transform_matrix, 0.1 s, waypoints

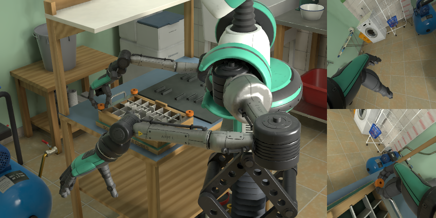R 584 -313 896, 0 0 -100, 100 6 0, 22, tips 14 28 124, 24 65 125, 6 65 125, -10 41 58, -22 40 53. L 336 449 1069, 0 0 -100, -100 0 0, 96, tips 15 12 123, 21 -106 124, 4 -106 125, -13 -107 122, -28 -104 102. Base. Camera -84 1411 1833, 21 -86 -47, -98 -22 -3
right matrix: -0.059 0.998 -0.001 0.584 0.998 0.059 0.004 -0.313 0.004 0.000 -1.000 0.896; gripper: 0.022; thumb: 0.014 0.028 0.124; index: 0.024 0.065 0.125; middle: 0.006 0.065 0.125; ring: -0.010 0.041 0.058; little: -0.022 0.040 0.053
left matrix: 0.000 -1.000 0.003 0.336 -1.000 0.000 -0.001 0.449 0.001 -0.003 -1.000 1.069; gripper: 0.096; thumb: 0.015 0.012 0.123; index: 0.021 -0.106 0.124; middle: 0.004 -0.106 0.125; ring: -0.013 -0.107 0.122; little: -0.028 -0.104 0.102
base: 0.000 0.000 0.000

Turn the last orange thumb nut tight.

right matrix: 0.633 0.774 -0.004 0.585 0.774 -0.634 0.000 -0.313 -0.003 -0.003 -1.000 0.897; gripper: 0.008; thumb: 0.015 0.040 0.121; index: 0.023 0.061 0.124; middle: 0.006 0.060 0.124; ring: -0.010 0.041 0.057; little: -0.022 0.041 0.051
left matrix: 0.001 -1.000 0.000 0.336 -1.000 -0.001 0.000 0.450 0.000 0.000 -1.000 1.069
